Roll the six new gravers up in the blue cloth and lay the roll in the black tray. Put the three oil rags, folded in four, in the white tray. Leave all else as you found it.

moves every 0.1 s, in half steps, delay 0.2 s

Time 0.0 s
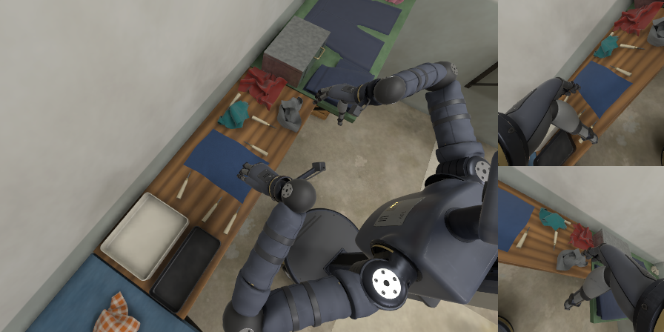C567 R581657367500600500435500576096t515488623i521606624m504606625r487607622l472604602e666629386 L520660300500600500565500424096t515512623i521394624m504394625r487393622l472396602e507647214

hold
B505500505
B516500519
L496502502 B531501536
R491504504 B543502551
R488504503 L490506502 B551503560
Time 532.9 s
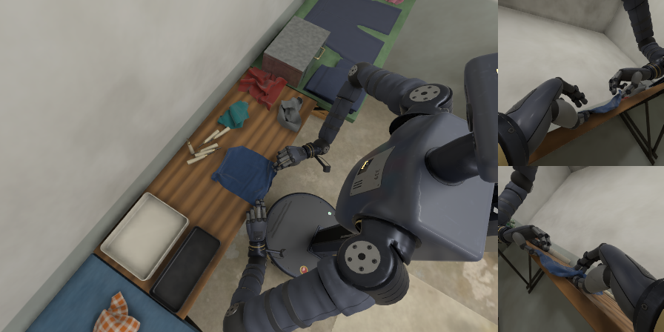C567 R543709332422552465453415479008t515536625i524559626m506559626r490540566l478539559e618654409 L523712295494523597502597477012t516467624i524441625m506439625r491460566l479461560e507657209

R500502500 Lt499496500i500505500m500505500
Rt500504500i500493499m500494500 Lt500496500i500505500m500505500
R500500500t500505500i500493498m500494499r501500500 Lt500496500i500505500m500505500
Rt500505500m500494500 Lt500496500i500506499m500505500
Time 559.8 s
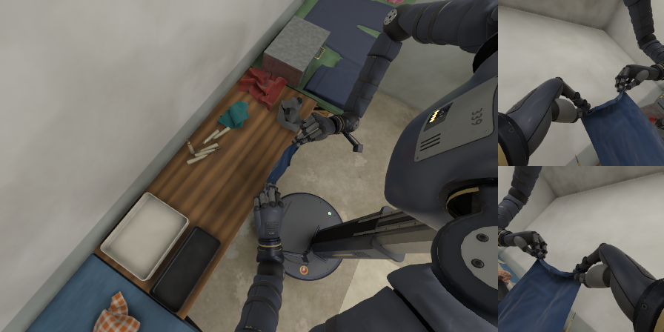C567 R547647330414534462469406486000t515542625i523550625m508551626r490543556l478541551e618601406 L525647293494534594502594466000t514459625i526454624m509450627r490457556l478458551e505589201

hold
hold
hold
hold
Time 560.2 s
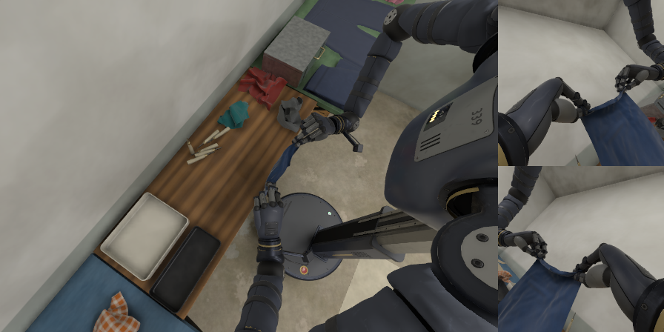C567 R547647330414534462469406486000t515542625i523550625m508551626r490543556l478541551e618601406 L525647293494534594502594466000t514459625i526454624m509449627r490457556l478458551e505589201

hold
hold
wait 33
R500504500 L500506500
R500514500e500514500 L500514500e500514500
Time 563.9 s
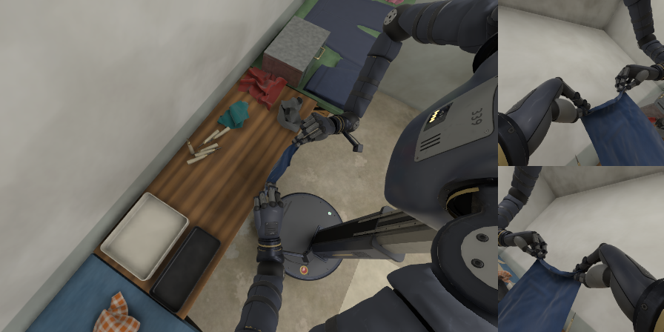C567 R547647330414534462469406486000t515542625i523550625m508551626r490543556l478541551e618601406 L525647293494534594502594466000t514459625i526454624m509449627r490457556l478458551e505589201

R500524500e501526502 L500524500e499526498
R500532500e501534502 L500532500e499534498
R498540501e500540500 L500540500e500540500
R500550500e499546498 L500548500e502546504
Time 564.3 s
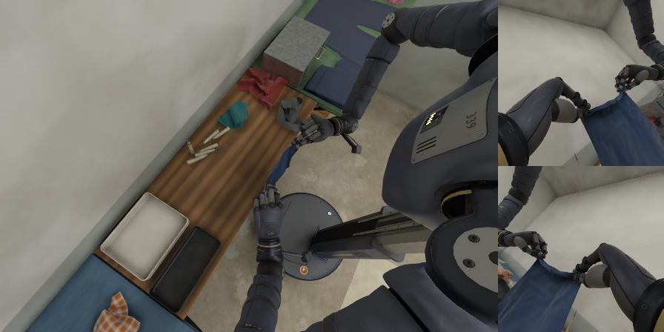C567 R547651329414534462469406486000t515542625i523550625m508551626r490543556l478541551e618606406 L525651293494534594502594466000t514459625i526454624m509449627r490457556l478458551e505594201

R500554500e498548496 L500552500e502550506
R500546500e499544498 L500546500e501546502
R500538500e501540502 L500542500e500540500
R500538500e501538502 L500540500e500540500
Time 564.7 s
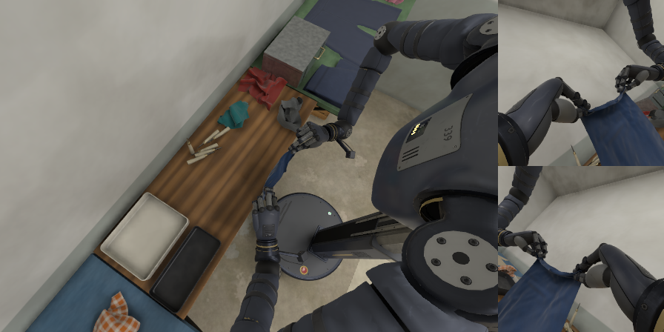C567 R547662330414534462469406486000t515542625i523550625m508551626r490543556l478541551e618616406 L525662293494534594502594466000t514459625i526454624m509449627r490457556l478458551e505605202

R500540500e500540500 L500540500e500540500
R500542500e500540500 L502542499e500542500
R500540500e501540502 L502540499e500540500
R500540500e501540502 L500540500e499540498
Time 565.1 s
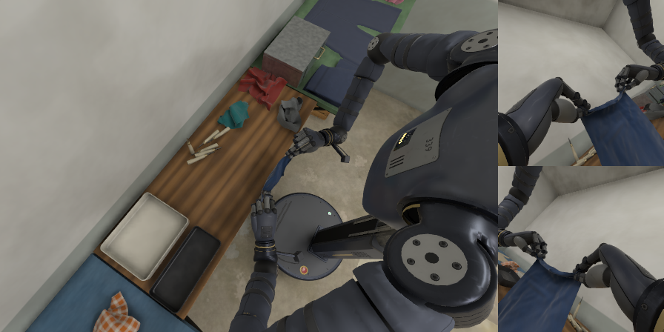C567 R547671330414534462469406486000t515542625i523550625m508551626r490543556l478541551e618626406 L525671293494534594502594466000t514459625i526454624m509449627r490457556l478458551e505614202

R500542500e500540500 L500540500e499542498
R502542499e500540500 L500542500e500542500
R502538499e501538502 L500538500e500540500
R500538500e501538502 L500538500e499538498
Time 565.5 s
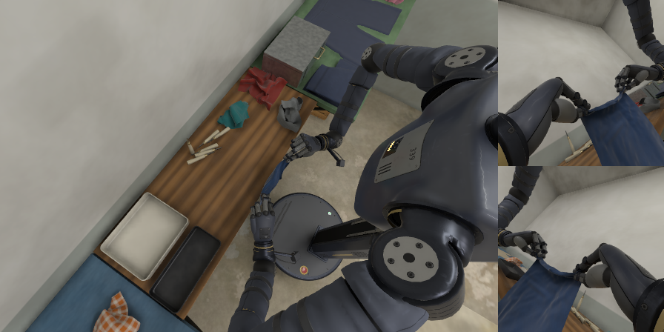C567 R547680330414534462469406486000t515542625i523550625m508551626r490543556l478541551e618635406 L525680293494534594502594466000t514459625i526454624m509449627r490457556l478458551e505623202

R500542500e500540500 L500542500e500542500
R500542500e500540500 L500542500e500542500
R500540500e503540501 L500540500e500540500
R500538500e503538501 L500538500e499538498
